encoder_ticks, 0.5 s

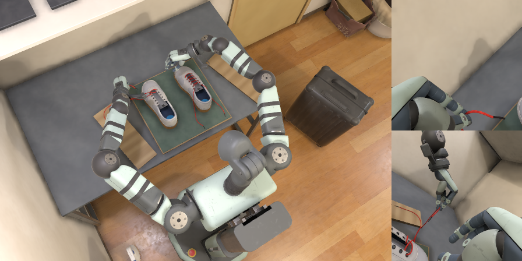R joints 100 30 84 56 37 -45 -97, 638 -84 972, -1 44 -90, 42 82 39, 9, tips 13 24 105, 13 54 105, 5 37 63, -8 34 56. L joints 116 29 54 82 27 5 -36, 677 112 929, 20 -26 -94, -96 14 -24, 0, tips 13 -35 104, 14 -43 106, 6 -37 56, -8 -35 50. Torso joints 638. Base. Camera -30 280 2260, 27 -23 -94, -51 -86 6
3185,2390,3000,2685,2470,1531,941,9,13,24,105,13,54,105,5,37,63,-8,34,56,3365,2373,2666,2980,2350,2105,1638,0,13,-35,104,14,-43,106,6,-37,56,-8,-35,50,638,0,0,2048

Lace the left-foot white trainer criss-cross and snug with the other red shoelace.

3190,2308,2882,2619,2426,1479,832,10,13,24,105,13,55,105,5,37,63,-8,34,56,3377,2292,2669,3073,2444,2207,1683,0,13,-41,103,15,-38,104,6,-37,56,-8,-35,50,640,0,0,2048
